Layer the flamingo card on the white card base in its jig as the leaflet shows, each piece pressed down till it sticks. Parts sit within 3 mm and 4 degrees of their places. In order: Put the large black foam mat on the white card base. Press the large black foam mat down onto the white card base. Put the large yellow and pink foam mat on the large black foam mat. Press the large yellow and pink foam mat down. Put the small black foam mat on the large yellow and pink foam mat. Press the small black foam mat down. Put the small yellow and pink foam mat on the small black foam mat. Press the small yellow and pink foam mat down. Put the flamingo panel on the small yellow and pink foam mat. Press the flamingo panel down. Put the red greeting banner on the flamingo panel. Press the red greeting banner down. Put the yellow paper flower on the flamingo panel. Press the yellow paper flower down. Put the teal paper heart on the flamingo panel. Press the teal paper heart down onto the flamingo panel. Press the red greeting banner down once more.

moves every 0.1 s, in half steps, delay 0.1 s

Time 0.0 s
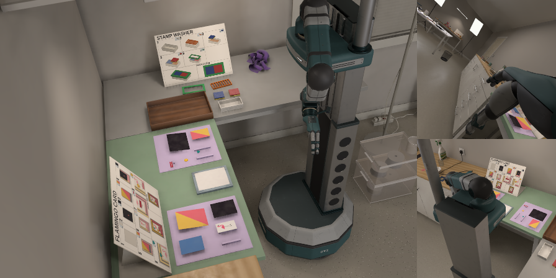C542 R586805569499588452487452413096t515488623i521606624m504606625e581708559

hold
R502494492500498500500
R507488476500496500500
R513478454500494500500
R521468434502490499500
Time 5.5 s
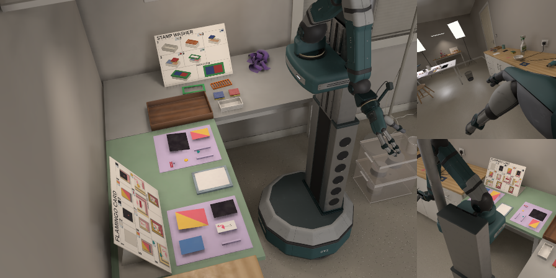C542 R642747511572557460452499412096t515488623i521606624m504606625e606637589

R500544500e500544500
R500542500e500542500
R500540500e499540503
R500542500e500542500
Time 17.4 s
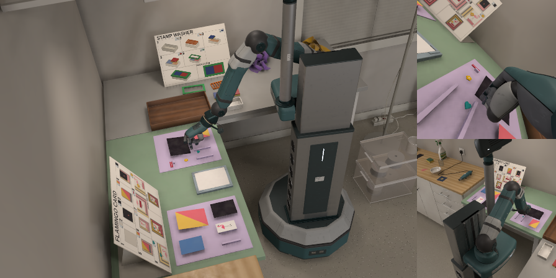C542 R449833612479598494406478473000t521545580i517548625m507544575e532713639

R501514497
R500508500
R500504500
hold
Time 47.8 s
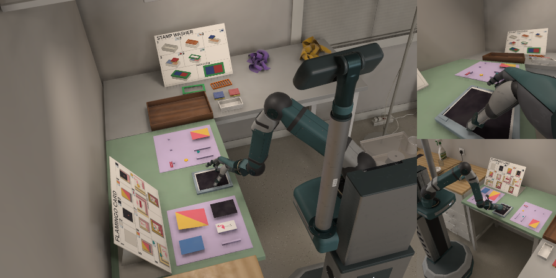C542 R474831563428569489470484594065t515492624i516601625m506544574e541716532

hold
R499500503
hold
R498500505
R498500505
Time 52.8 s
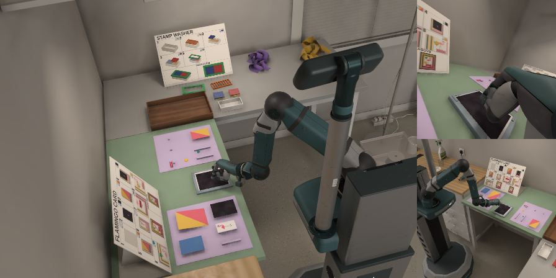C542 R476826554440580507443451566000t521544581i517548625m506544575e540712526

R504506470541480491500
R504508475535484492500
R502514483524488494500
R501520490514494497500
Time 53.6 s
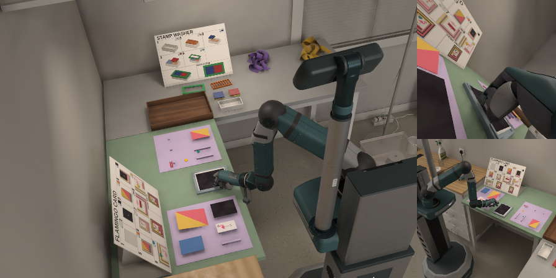C542 R478831547445579526429439534000t521544581i517548624m506544575e535719524

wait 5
R499500498
hold
hold
hold
R500504500
R500508500
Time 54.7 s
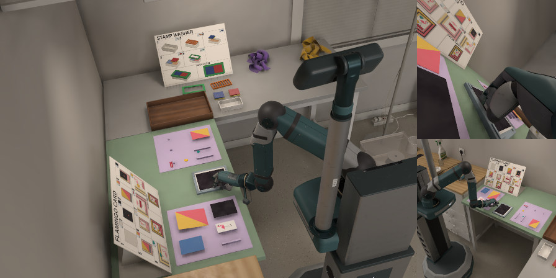C542 R478832547444579526429438534000t521544581i517548624m506544575e535720524

R500510500
R501508502
R500504504
R498500505
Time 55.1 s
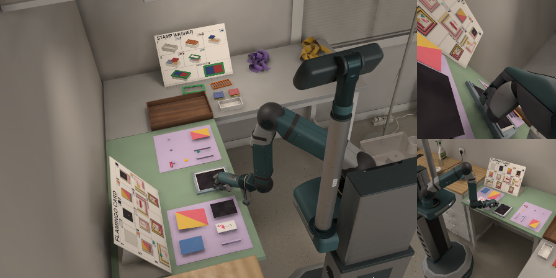C542 R478834547444579526429438534000t521544581i517548624m506544575e534721525

R498500505
R499500507
R499500507500502500500
R499498507
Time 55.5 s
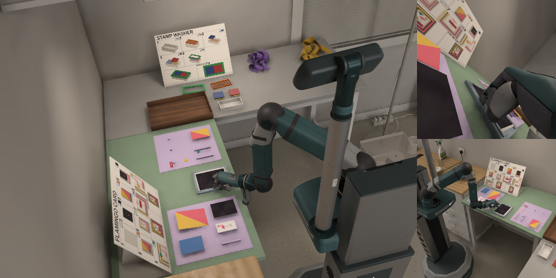C542 R477834548445579527429438534000t521544581i517548624m506544575e534722525

hold
hold
hold
R502498499i500501500
R502498495
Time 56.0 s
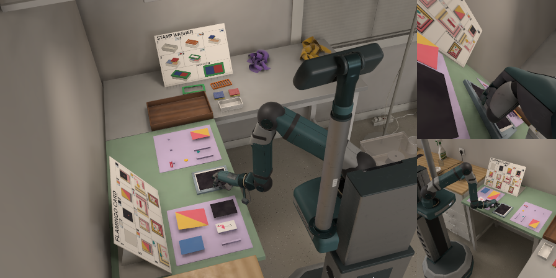C542 R477833549445579527429438535000t521544581i517547624m506544575e534721525

R502498492500498500500
R502500492
R502504495
R501510497
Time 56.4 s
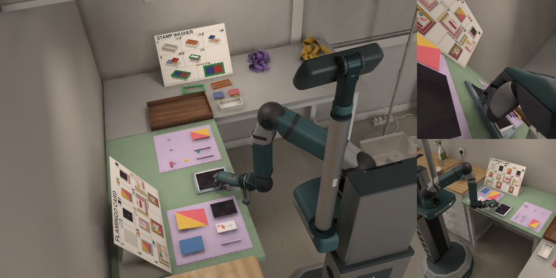C542 R478833548445579527429438534000t521544581i517548624m506544575e534721525

R500510500
R500508500i499503501
R497508504
R497508506
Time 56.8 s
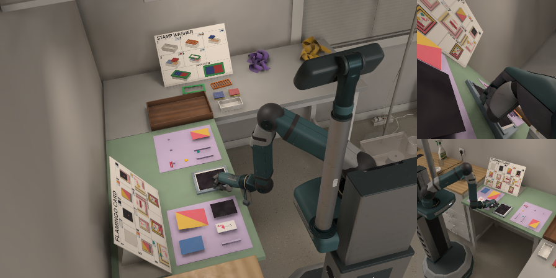C542 R478834547444579527429438534000t521544581i517550625m506544575e534722525

R498506508
R498506508499502498500
R499508510
R499508510i500499500
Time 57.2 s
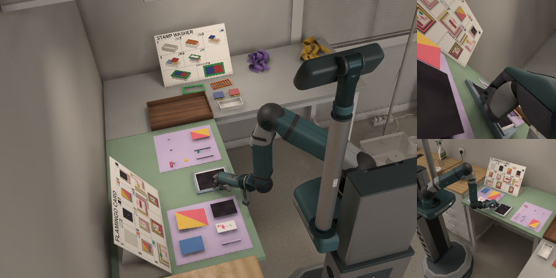C542 R477834548444579527429438535000t521544581i517550625m506544575e534722525

R498508508
Ri500498499
Ri501495498
Ri501495498
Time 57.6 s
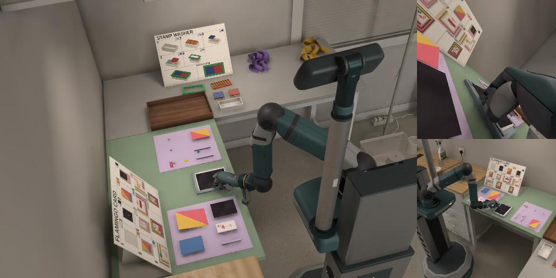C542 R477834549444579527429438535000t521544581i517550625m506544575e534722526

Ri500499499
R501510506i500498499
R500510509i500499500
R500512512500502500500i501494498
R498512513
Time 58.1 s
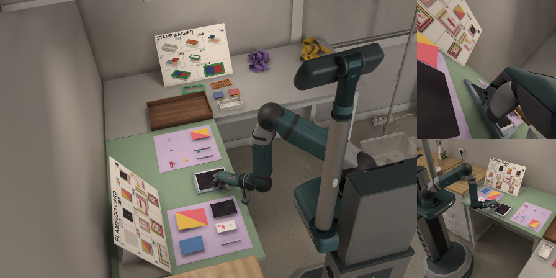C542 R477834550444579527430438535000t521544581i517550625m506544575e534722526

R499512510i501495498
R500514512
R500514512500502496500
R500514512i501495498
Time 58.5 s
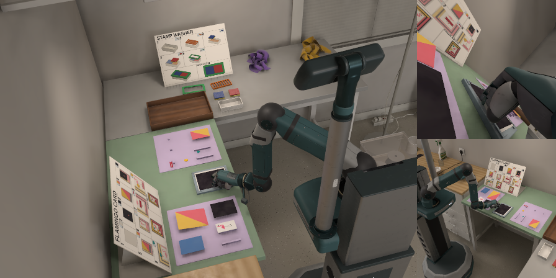C542 R477834551444578528431437535000t521544581i518547624m506544575e534723526

hold
R499514507i501494497
Ri501493497
hold
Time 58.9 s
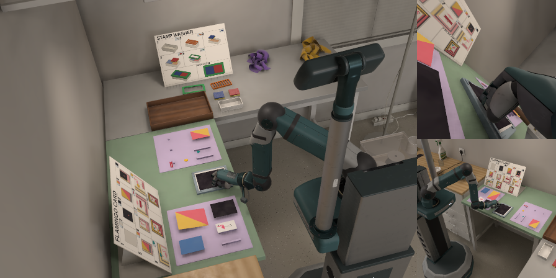C542 R476834552444578528430438536000t521544581i518547624m506544575e534722527

hold
R502504504i501492496
R500492504i501491496
R499476510496502493500i501491496
R496462514492502486500i501492496
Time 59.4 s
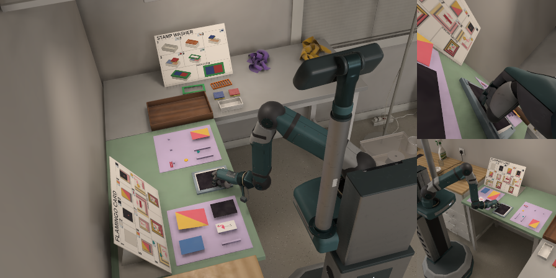C542 R476833552445579528430438536000t521544581i519542622m506544575e535721527

R492470527486504474500i499505503
R486486542478506460500i498509505
R485494547474506453500
R485492547474506453500i499504501
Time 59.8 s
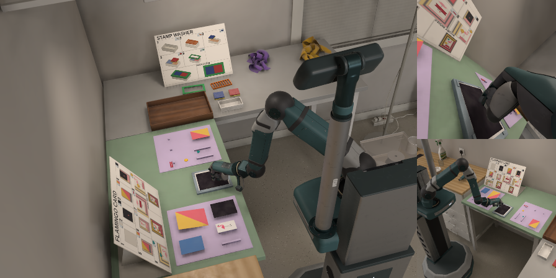C542 R475828558462590521421456544000t521544581i518543623m506544575e542709525

R485494547474506453500
R486496549471506452500
R486498549471506452500
R487498548473506455500
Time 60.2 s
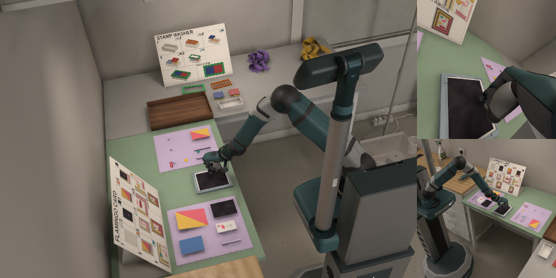C542 R473828567495600503415494552000t521543581i518545623m506544575e546706527

R490500540476504461500i499504501
R492504532481504469500
R497514520488504482500
R500520512492502490500i500502501
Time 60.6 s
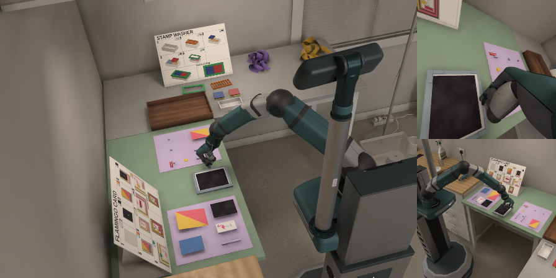C542 R471828575523596485420527553000t521543581i518545624m506544575e542714532

R500520504497500495500
R501516502
hold
hold
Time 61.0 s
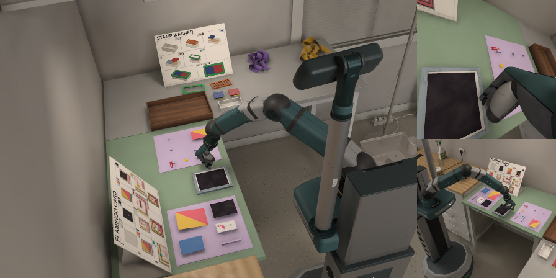C542 R471832576527594482422533553000t521544581i518547624m506544575e540720534

R500500500
hold
R500502500
R500504500
R500508500
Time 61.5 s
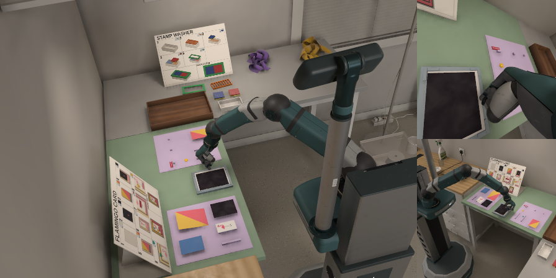C542 R471832576527594482422533553000t521544580i518547624m506544575e540720534

R500508500
R500508500
R502506499i499502500
R503506496
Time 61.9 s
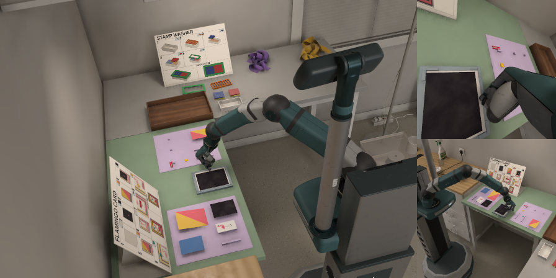C542 R471833576527595482422532553000t521544580i518546624m506544575e540721534

R503504494i499503501
R505504493i499503501
R505504493
R505506493i499504501
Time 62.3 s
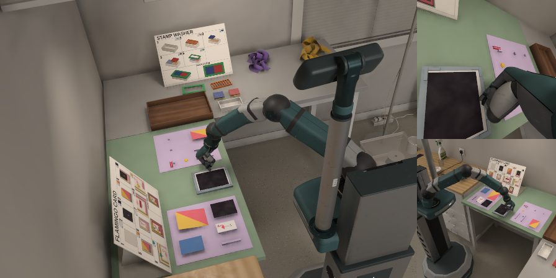C542 R471833575527595482421532553000t521544580i518546624m506544575e540720534

R503504494
R503506494i499503501
hold
Ri499502501
hold
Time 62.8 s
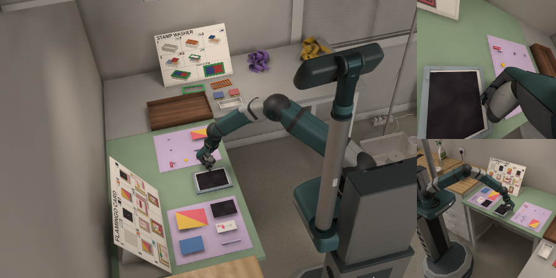C542 R471833575527595482421532553000t521544580i517547624m506544575e540719534

Ri499503501
Ri499504501
R503506494
R502506492
R504506491i499504501
R503508489i499505501
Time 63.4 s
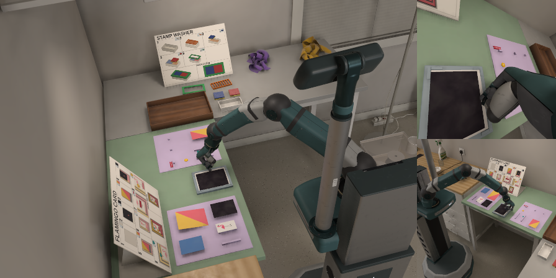C542 R472833574527595482421532553000t521544580i517548624m506544575e540719534

R503508489
R502508487
R504508486499500498500i499504501
R504510486
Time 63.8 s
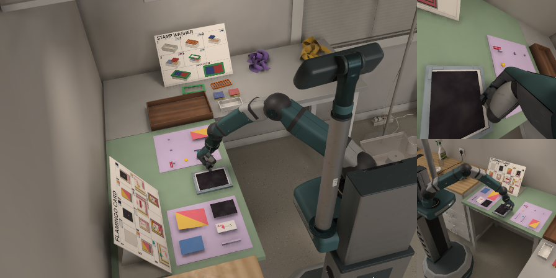C542 R472833574526595482421532553000t521544580i517550625m506544575e540718533

R502510487
Ri500501500
hold
Ri499500500
Ri500499500
R501508493
R497506499i500497499
R495496503i501496499
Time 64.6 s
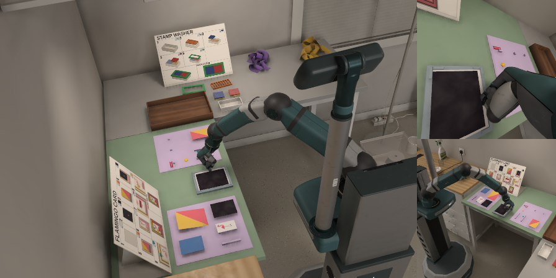C542 R472832574526595482421532553000t521544580i517551626m506544575e541718533

R492484502499498498500i501496499
R480480481495498496500
R466488455490500490500i500497499
R453498435487500484500i500498499
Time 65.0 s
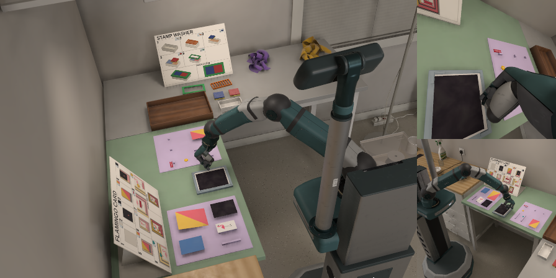C542 R469830572529593480422536551000t521544580i518548624m506544575e540718533

R448502430487500484500i500501500
R453502435490500485500
R461502446491500487500i500502501
R474508464495500491500
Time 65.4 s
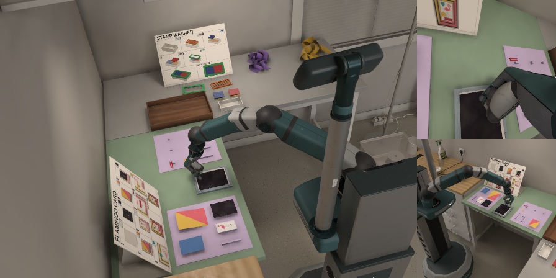C542 R459829558539588472427548548000t521544580i518545624m506544575e533727528

R487516480497500495500
R495516491
R499514498
R500510500
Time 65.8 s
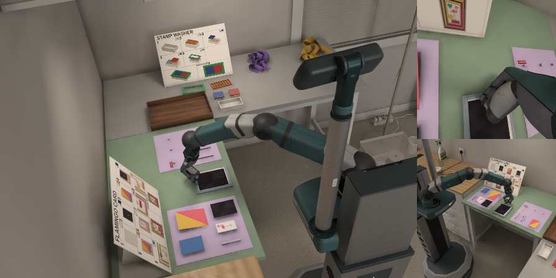C542 R457832554543585470429552547000t521544580i518547624m506544575e530733526

R500506500
R500504500i499501500
hold
hold
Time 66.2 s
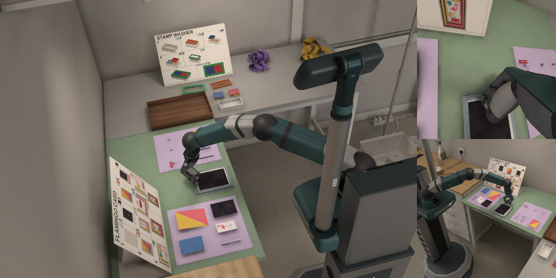C542 R457833554542585470428552547000t521544580i518546624m506544575e529734526

hold
R503500501
R505502502
R507502501
R510502501i499504501
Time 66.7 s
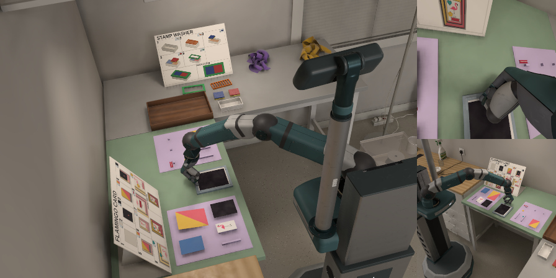C542 R457834554542586470428552547000t521544581i518545624m506544575e529734526

R512502500
R514504501i499504501
R515504503
R518506504i499503501
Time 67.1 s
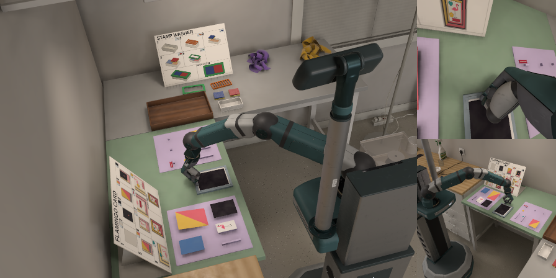C542 R458833554542586470428551547000t521544581i518546624m506544575e530732526

R512502500
R509504500
Ri499506502
Ri499506502
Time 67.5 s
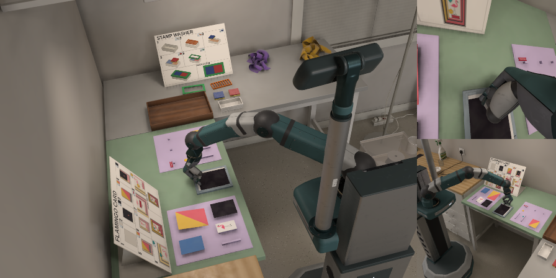C542 R460833554542586470428551547000t521544581i518545624m506544575e531731526

Ri499507502
Ri498508502
hold
R502504499
R499504498
R497504499
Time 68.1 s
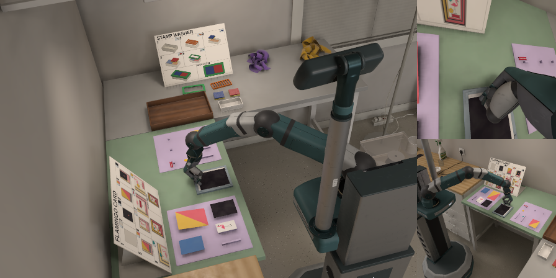C542 R460833554542586470428552547000t521544581i518545624m506544575e531731526

R495504498i498509502
R495504498
R495504498
Ri498510503
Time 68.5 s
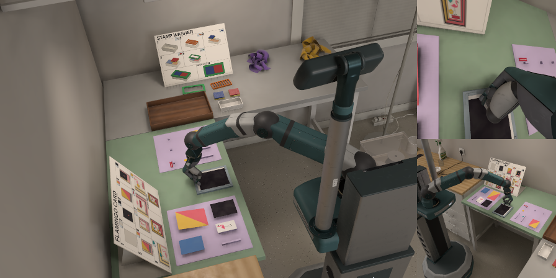C542 R459833554542586470428552547000t521544581i518545624m506544575e530732526

hold
Ri498510503
Ri498511503
R500502500
R500496500501500502500i498510502
R502490499503498505500
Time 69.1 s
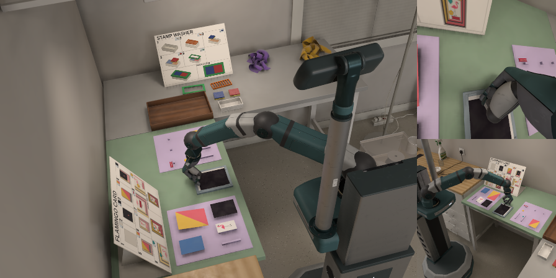C542 R459833554542586470428552547000t521544580i517548624m506544575e530732526

R502490499507494512500i499508502
R503494501512490521500i499504501
R504496500519486531500i500499500
R507498501523482538500
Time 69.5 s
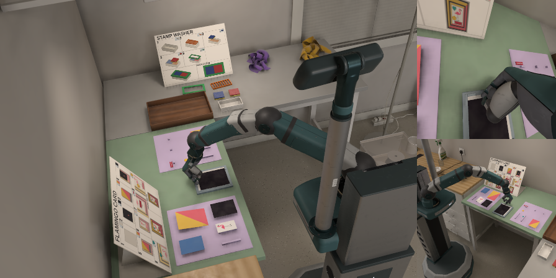C542 R459831554536590476422543546000t521544580i516556627m506544575e532725525

R507498501527480540500i501495499
R507498501529482541500i501495499
R506500499531482540500
R504500500529484536500i501495499
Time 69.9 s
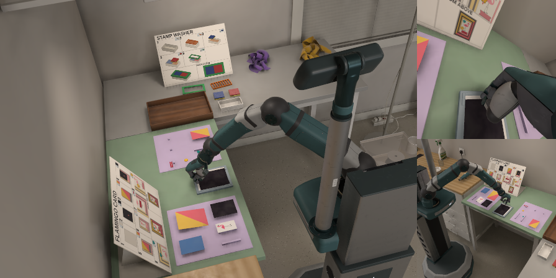C542 R459831555510599497409511540000t521544580i517553626m506544575e537713522

R504500500525488529500
R503502501519492522500
R503502501512496514500
R502504499508498510500
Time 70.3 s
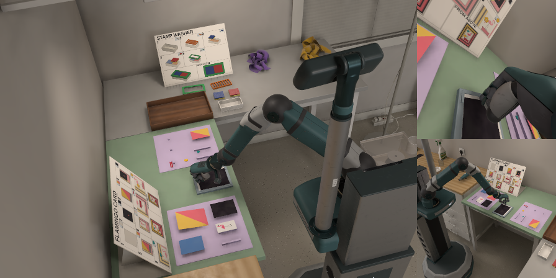C542 R459831556488598516406484530000t521544580i518547624m506544575e539711522

R500506500505498504500
R500508500
R500508500
R500506500
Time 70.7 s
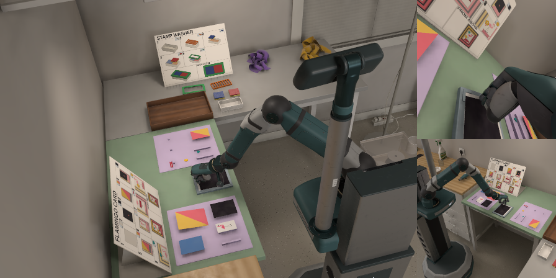C542 R459833556484597519406479528000t521544580i518547624m506544575e538712522

hold
Ri499502501
hold
Ri499503501
hold
R501496502i499502501
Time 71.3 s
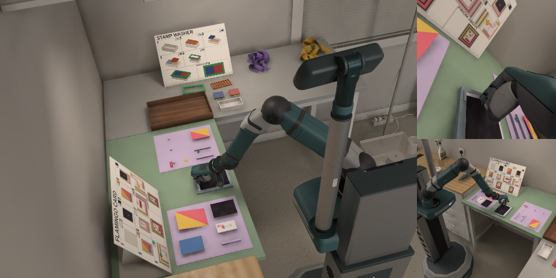C542 R459833556484597519406479528000t521544580i517547624m506544575e538713522

R503488501
R514484504501502502500
R530486509501504502500i500499500
R552494515500508500500
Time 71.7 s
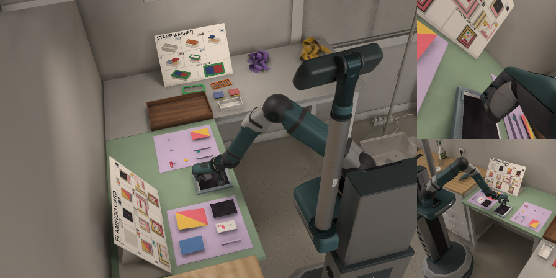C542 R461831556483597520407478529000t521544580i517549625m506544575e539711522

R573498521499510498500
R591500528500512500500
R598500529500514500500
R590500526500514500500
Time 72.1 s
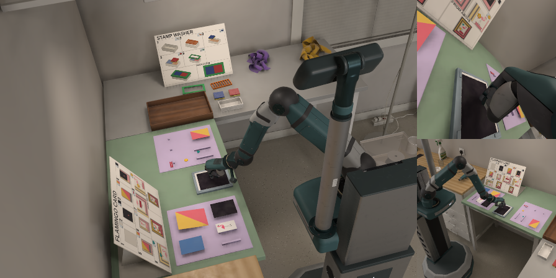C542 R477830561485597521409478536000t521544580i517547624m506544575e544706524

R574500523500512500500
R556502519499510498500
R537504514499506498500
R521508509
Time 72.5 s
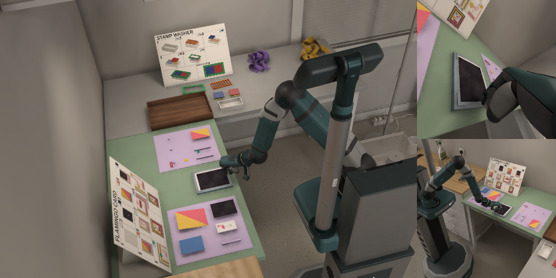C542 R491830565487597521412478543000t521544580i517547624m506544575e549702528

R511512503
R504512503500500500500
R501508502
R498504501
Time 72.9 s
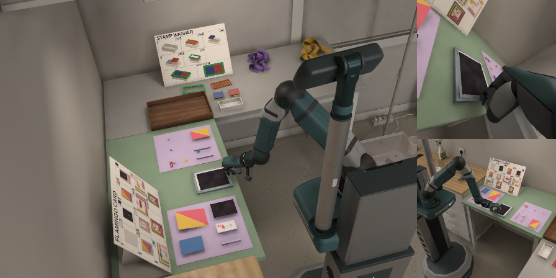C542 R493833566487597522413478544000t521544580i517547624m506544575e549703529

R497500499
R495500498
R495500498
R495500498500498500500
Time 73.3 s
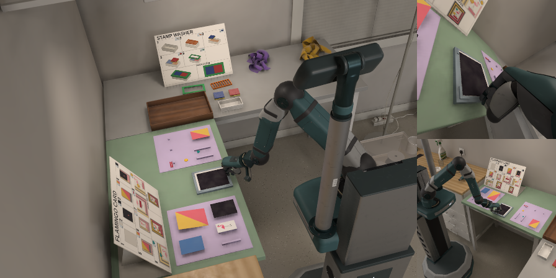C542 R492833565487597522413478544000t521544580i517547624m506544575e549704529

R495500498
R495500498
R495500498
Ri499503501
hold
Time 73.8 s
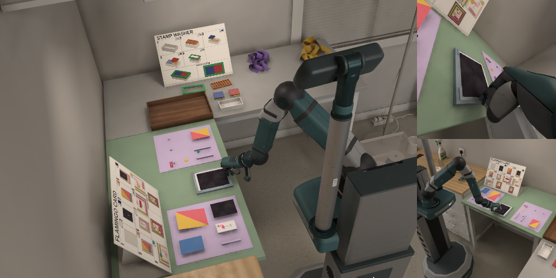C542 R492833565487597522412479543000t521544580i518545623m506544575e549704529

Ri499504501
Ri499505502
hold
R495500498i499505502
R493500499i499506502
R492502498i499507502
R492502498500498500500
Ri498509503
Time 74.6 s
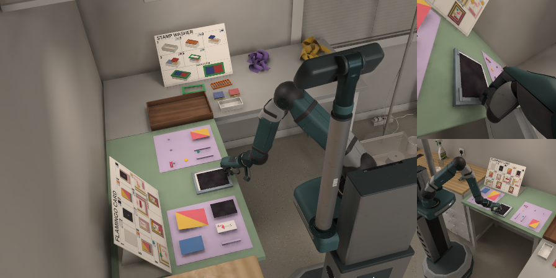C542 R491833565487597521412479543000t521544580i517547624m506544575e548704529

Ri500502501
Ri500502501
hold
hold
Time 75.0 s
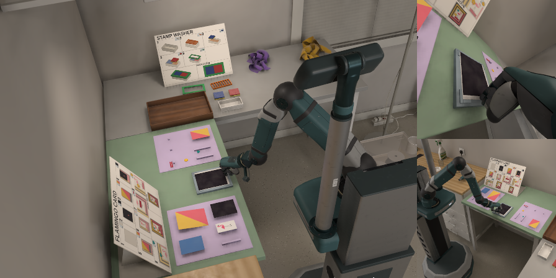C542 R490833565487597522412479542000t521544580i517548625m506544575e548704529

R504498500i500501500
R507494501500502500500
R507490501496506502500i500501500
R504490503490510503500i499502501
